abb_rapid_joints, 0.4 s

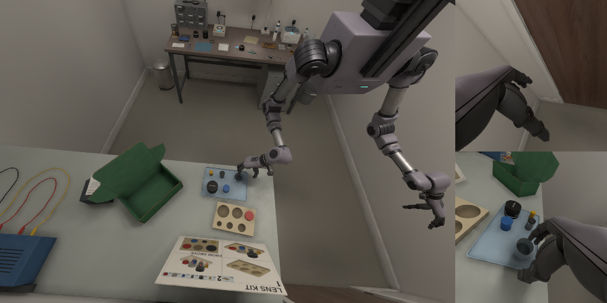R joints -20 4 108 -35 -94 118, 269 -407 76, 19 -8 -98, -39 -92 0, 67, tips 15 6 124, 24 88 126, 5 88 125, -11 40 66, -27 38 59. L joints 12 16 80 -3 -52 36, 573 430 109, 15 -4 -99, -85 -51 -11, 96, tips 15 12 123, 26 -105 124, 5 -106 125, -16 -106 122, -40 -102 103. Torso joints 739. Base. Camera 620 -614 938, -50 11 -86, 10 99 7
T_ROB_R: MoveAbsJ [-20.2,3.7,107.8,-34.5,-93.6,117.7], vmax, fine, tool0;
T_ROB_R: g_MoveTo 67.0;
T_ROB_R: Set_thumb [14.5,5.8,124.3];
T_ROB_R: Set_index [24.2,87.8,125.6];
T_ROB_R: Set_middle [5.0,87.8,125.3];
T_ROB_R: Set_ring [-11.3,39.8,65.8];
T_ROB_R: Set_little [-27.1,38.0,59.2];
T_ROB_L: MoveAbsJ [12.4,15.7,79.8,-2.5,-51.9,35.8], vmax, fine, tool0;
T_ROB_L: g_MoveTo 96.0;
T_ROB_L: Set_thumb [15.0,12.0,123.1];
T_ROB_L: Set_index [25.9,-105.4,124.4];
T_ROB_L: Set_middle [5.0,-106.2,125.3];
T_ROB_L: Set_ring [-16.1,-106.4,121.7];
T_ROB_L: Set_little [-39.7,-102.0,103.2];
Set_torso [739.0];
Set_base [0.0,0.0,0.0];

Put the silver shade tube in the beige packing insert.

T_ROB_R: MoveAbsJ [-21.7,3.7,108.8,-34.5,-93.4,118.3], vmax, fine, tool0;
T_ROB_R: g_MoveTo 66.8;
T_ROB_R: Set_thumb [14.7,6.1,124.3];
T_ROB_R: Set_index [24.3,87.1,125.6];
T_ROB_R: Set_middle [5.0,87.1,125.3];
T_ROB_R: Set_ring [-11.4,40.1,65.5];
T_ROB_R: Set_little [-27.3,37.9,58.8];
T_ROB_L: MoveAbsJ [12.4,15.6,79.8,-2.6,-51.8,35.8], vmax, fine, tool0;
Set_base [0.0,-0.1,0.0];
